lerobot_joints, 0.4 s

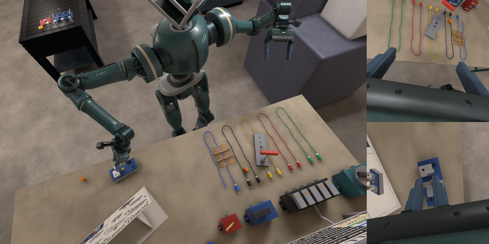R joints 47 105 -65 122 -117 86 122, 272 -562 149, -6 -50 -86, -99 12 -1, 17. L joints -11 60 53 133 -80 91 11, 343 339 321, 58 -45 -68, -42 -88 23, 110. Torso joints 484. Base. Camera 733 -415 1025, -44 23 -87, 56 83 -7
{"right_j1.pos": 47.4, "right_j2.pos": 104.8, "right_j3.pos": -64.8, "right_j4.pos": 121.9, "right_j5.pos": -117.2, "right_j6.pos": 85.9, "right_j7.pos": 122.4, "right_grip.pos": 15, "left_j1.pos": -11.2, "left_j2.pos": 60.2, "left_j3.pos": 52.8, "left_j4.pos": 133.0, "left_j5.pos": -79.6, "left_j6.pos": 91.1, "left_j7.pos": 10.6, "left_grip.pos": 100, "t1.pos": 483.8, "forward.pos": 0.0, "left.pos": 0.0, "turn_left.pos": 0.0}

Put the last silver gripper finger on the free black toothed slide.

{"right_j1.pos": 44.7, "right_j2.pos": 102.0, "right_j3.pos": -67.8, "right_j4.pos": 124.3, "right_j5.pos": -121.7, "right_j6.pos": 83.3, "right_j7.pos": 127.0, "right_grip.pos": 0, "left_j1.pos": -11.2, "left_j2.pos": 60.1, "left_j3.pos": 52.8, "left_j4.pos": 133.0, "left_j5.pos": -79.6, "left_j6.pos": 91.1, "left_j7.pos": 10.5, "left_grip.pos": 100, "t1.pos": 483.9, "forward.pos": 0.0, "left.pos": 0.0, "turn_left.pos": 0.0}
